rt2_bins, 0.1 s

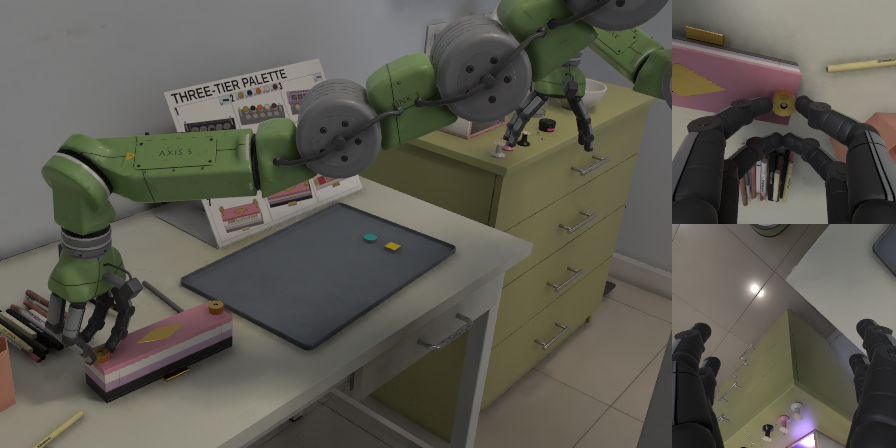R 436 -259 203, 0 0 -100, 60 80 0, 126, tips 18 -74 147, 18 74 147, -18 74 147, -18 -74 147. L 446 660 71, 6 2 -100, -29 96 0, 18, tips 20 16 147, 18 -18 147, -18 -7 143, -18 6 143. Base. Camera -418 964 695, 69 -57 -44, -61 -79 6

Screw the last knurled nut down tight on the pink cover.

0 128 128 128 128 128 128 0 128 128 128 128 128 128 128 128 128 128 128 128 128 128 129 128 128 128 211 128 130 128 128 126 128 128 127 128 128 129 128 128 128 128
